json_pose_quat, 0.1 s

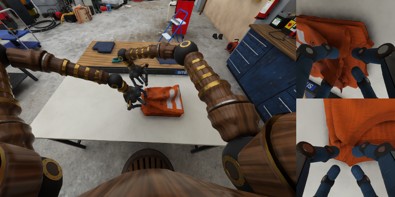R 712 -21 162, -16 -46 -88, -62 73 -27, 40, tips 0 -30 179, 30 0 179, 0 30 179, -30 0 179. L 520 4 164, 5 -48 -88, -63 66 -40, 40, tips 0 30 179, 30 0 179, 0 -30 179, -30 0 179. Base. Head -5 55. Camera 111 -4 796, 57 -5 -82, -9 -100 0
{"right": {"position": [0.712, -0.021, 0.162], "rotation": [0.151, 0.306, -0.919, 0.198], "gripper": 0.040, "thumb": [0.000, -0.030, 0.179], "index": [0.030, 0.000, 0.179], "middle": [0.000, 0.030, 0.179], "ring": [-0.030, 0.000, 0.179]}, "left": {"position": [0.520, 0.004, 0.164], "rotation": [0.060, 0.331, -0.910, 0.242], "gripper": 0.040, "thumb": [0.000, 0.030, 0.179], "index": [0.030, 0.000, 0.179], "middle": [0.000, -0.030, 0.179], "ring": [-0.030, 0.000, 0.179]}, "base": [0.000, 0.000, 0.000], "head": [-0.087, 0.958]}

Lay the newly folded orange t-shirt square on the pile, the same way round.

{"right": {"position": [0.709, -0.027, 0.158], "rotation": [0.166, 0.301, -0.918, 0.199], "gripper": 0.028, "thumb": [0.000, -0.026, 0.177], "index": [0.024, 0.000, 0.177], "middle": [0.000, 0.024, 0.177], "ring": [-0.024, 0.000, 0.177]}, "left": {"position": [0.520, 0.004, 0.165], "rotation": [0.060, 0.331, -0.911, 0.240], "middle": [0.000, -0.029, 0.179]}, "head": [-0.089, 0.959]}
